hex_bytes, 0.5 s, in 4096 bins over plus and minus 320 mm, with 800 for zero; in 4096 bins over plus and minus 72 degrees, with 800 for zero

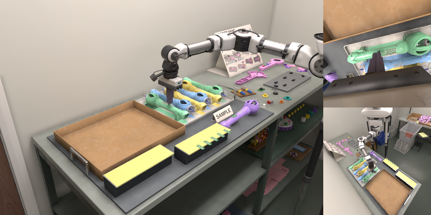R 36 568 1167, 0 100 2, -68 -2 73, 0. Base. Camera 663, 0 46 89, 100 0 0

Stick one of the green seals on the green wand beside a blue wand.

8008257A57667FF7FFFFF800800800
